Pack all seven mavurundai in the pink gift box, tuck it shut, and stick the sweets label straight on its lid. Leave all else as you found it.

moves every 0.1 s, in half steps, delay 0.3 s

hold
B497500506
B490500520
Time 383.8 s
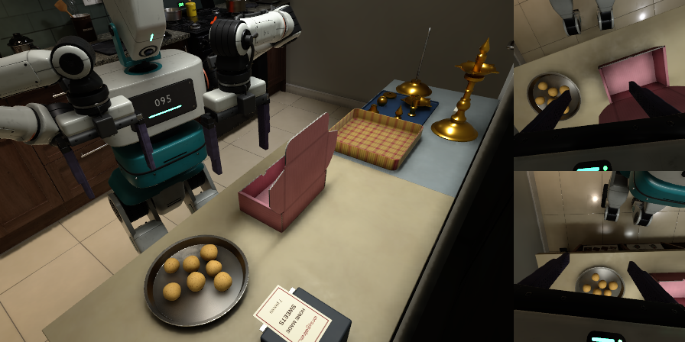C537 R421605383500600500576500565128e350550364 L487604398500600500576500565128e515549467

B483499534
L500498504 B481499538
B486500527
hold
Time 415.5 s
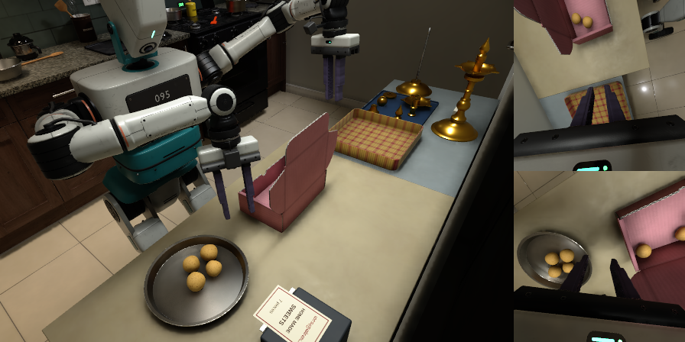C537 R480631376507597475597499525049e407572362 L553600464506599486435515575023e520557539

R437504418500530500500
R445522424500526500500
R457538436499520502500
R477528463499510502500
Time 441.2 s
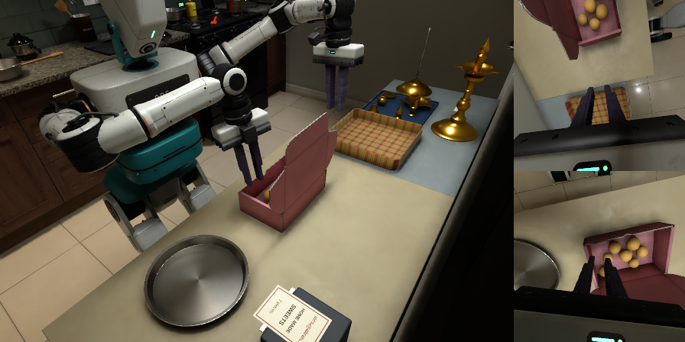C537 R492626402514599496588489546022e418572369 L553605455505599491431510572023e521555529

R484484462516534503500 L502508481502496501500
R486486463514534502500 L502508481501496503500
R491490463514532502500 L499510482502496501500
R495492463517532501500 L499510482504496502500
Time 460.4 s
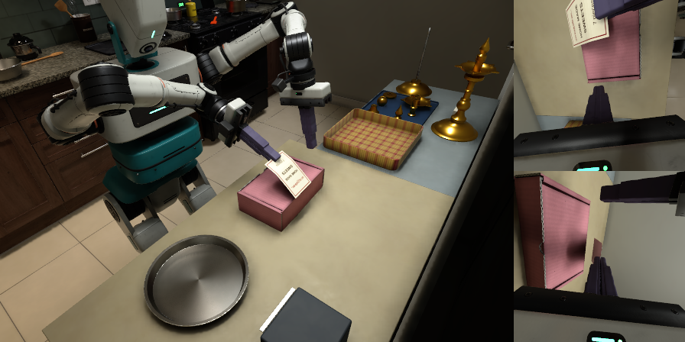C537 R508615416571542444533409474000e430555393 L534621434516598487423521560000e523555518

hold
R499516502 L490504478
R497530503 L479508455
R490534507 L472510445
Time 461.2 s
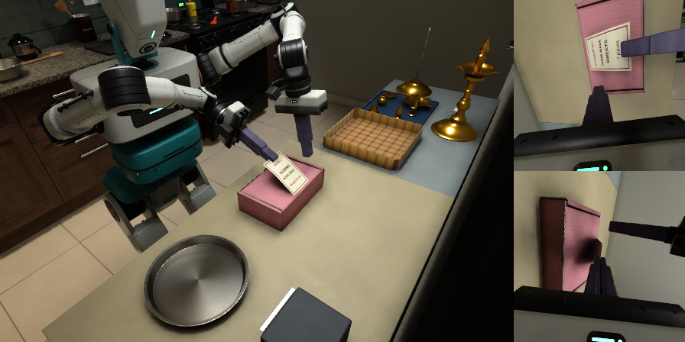C537 R506622420571542444533409474000e434559396 L528623423516598487423521560000e522554507

R494526504 L475512449
R497520503 L481526460
R499514502 L488540473
R500508500 L495542487
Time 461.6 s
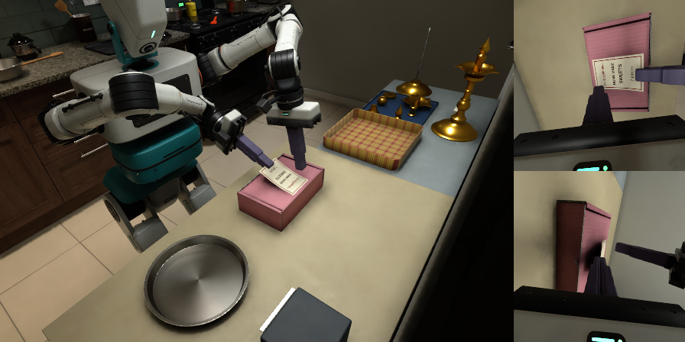C537 R504629421572542444533409474000e436562398 L523625411516598487423521560000e519554495

R500502500500500500514 L497536497
R500496500 L500520500
R500490500
hold
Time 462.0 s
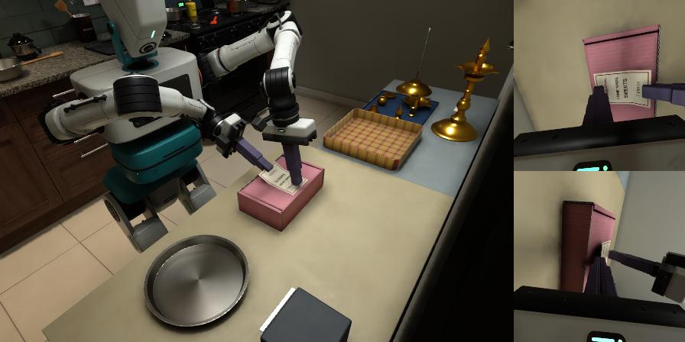C537 R504631422572542444533409474000e437563398 L521634408516598487423521560000e519557490

hold
R493500506
R485500513
R476496518504500506500
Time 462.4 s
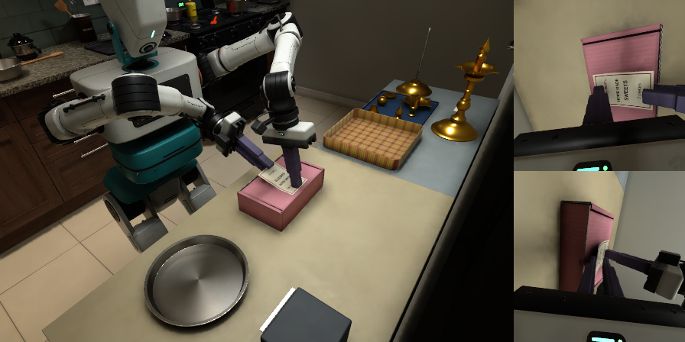C537 R504630422572542444533409474014e437562398 L521634408516598487423521560000e519557490

R470492517509500513526 L499500502
R458482496516502518500 L495492506
R445472472519502522540 L486484511
R442464453516500523540 L474486519
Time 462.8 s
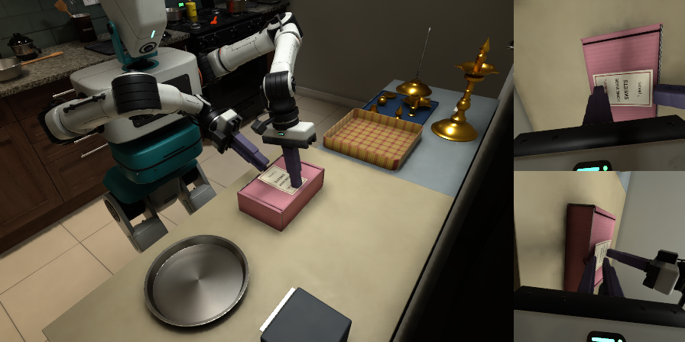C537 R499629425569547446538412471014e436561397 L521634408516598487423521560000e519557491

R448462445516500523540 L463498527
R452460441515500520522 L472512522
R453460439513500519500 L485518513
R454462437513502519500 L494514504
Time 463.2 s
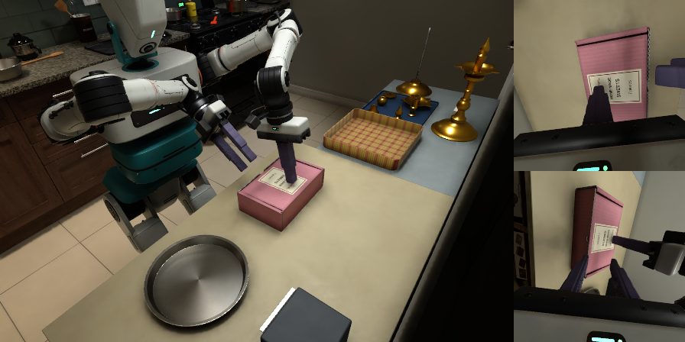C537 R487622416560565453551424460067e422556380 L515632412516598487423521560000e519555494

R456460438513502519500 L497504503
R456458438513500519500e415498459 L493494506
R458462443514500517500 L486486511
R474476466508502510500 L474486519e492482512
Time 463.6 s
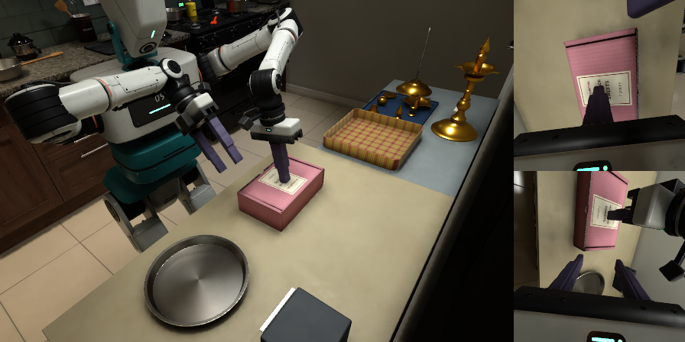C537 R477613403550578461561437452070e402556366 L513634414516598486423521560000e520555495

L466498526e493482515
L474512523
L483518512
L491514505
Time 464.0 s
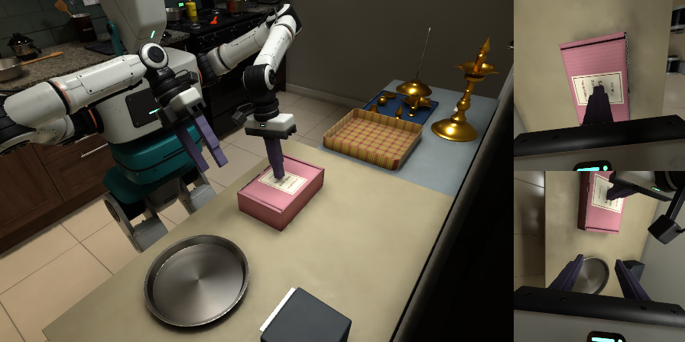C537 R471607395543584467566446448070e391556362 L508633418516598487423521560000e519552497

hold
hold
L510464511502500501540
L521428525500500500540
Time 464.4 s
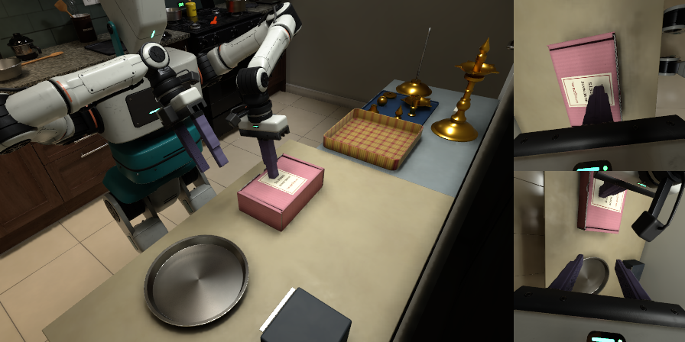C537 R471607395543584466566445448070e392556362 L506635419517598487423521560000e519552498

L533426548496500498540
L541446569497500497540
L543458579498500495540
L542460581498500495531e499504592
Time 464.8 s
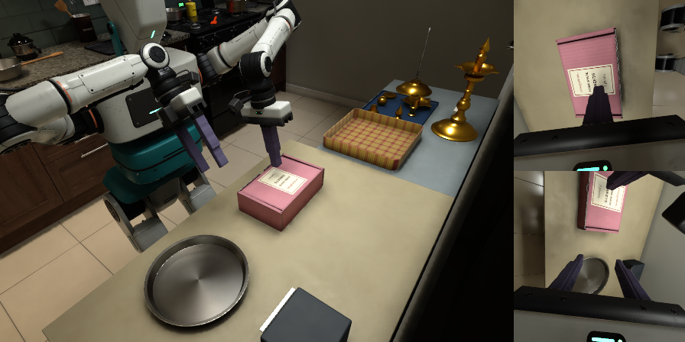C537 R471607395543584466566445448070e392556362 L510623425517597486423522560019e519550507

L544458582e496510591
L541462574499500497500e495518582
L526478545
L509494515
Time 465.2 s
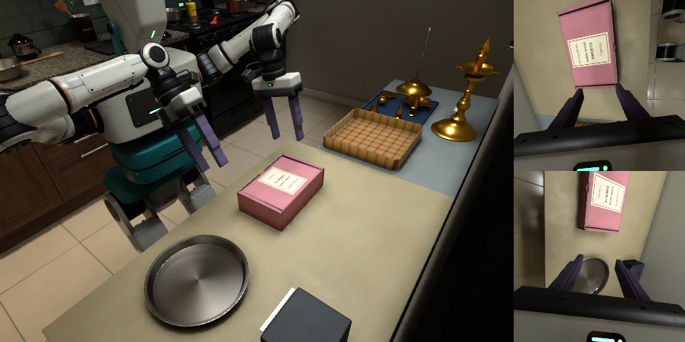C537 R471607395543584466566445448070e392556362 L520614443520596483424526559070e520552528

hold
hold
hold
hold
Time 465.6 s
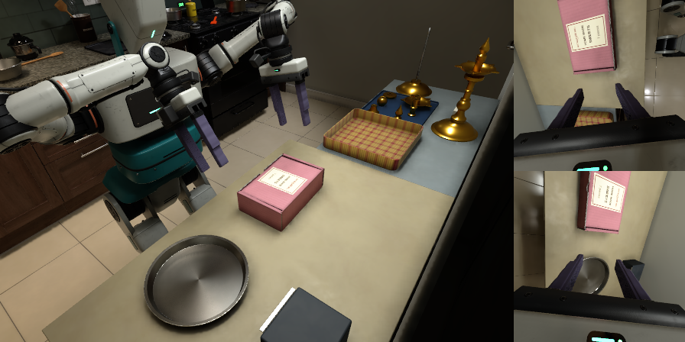C537 R471607395543584466566445448070e392556362 L523611449521596483424527559070e519554535

hold
hold
hold
hold
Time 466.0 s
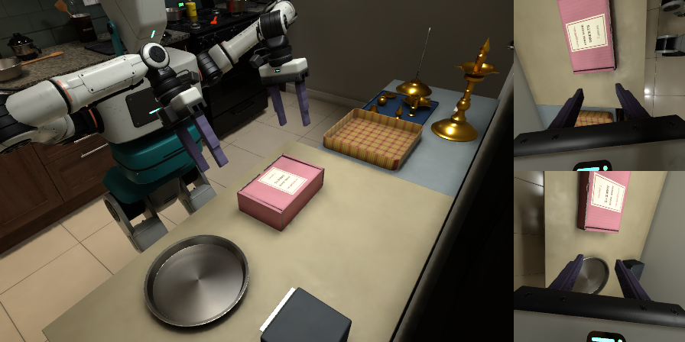C537 R471607395543584466566445448070e392556362 L523611449521596483424527559070e519553534

hold
hold
hold
hold
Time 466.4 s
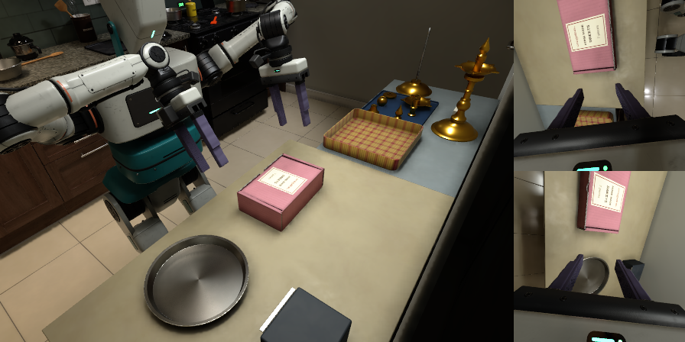C537 R471607395543584466566445448070e392556362 L523611449521596483424527559070e519553534

done
